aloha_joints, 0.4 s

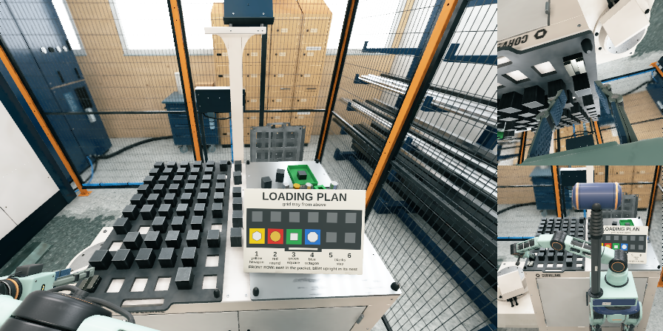R joints -81 67 -11 51 -36 60 96, 370 646 97, 66 -2 -75, 2 100 -1, 63. Torso joints 450. Base. Camera 9 130 708, 84 -4 -54, -5 -100 0
[-1.417, 1.169, -0.191, 0.885, -0.625, 1.040, 1.683, 0.45, 0.450, 0.000, 0.000, 0.000]

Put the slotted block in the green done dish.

[-1.391, 1.261, -0.176, 0.825, -0.600, 1.012, 1.690, 0.45, 0.450, 0.000, 0.000, 0.000]
